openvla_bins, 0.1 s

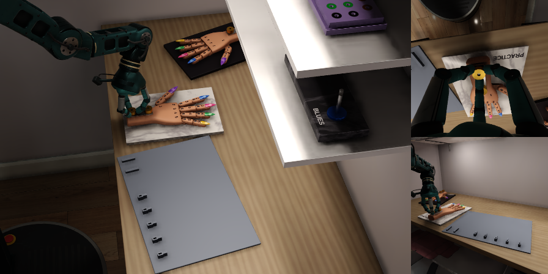R -226 -84 1925, 0 69 72, 46 -64 61, 19, tips 0 -19 152, 15 8 152, -16 9 152. Base. Camera 1389, 0 -70 -72

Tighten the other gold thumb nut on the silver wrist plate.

128 128 128 127 157 157 9 128 128 128 128 128 128 128 128 128 128 128 128
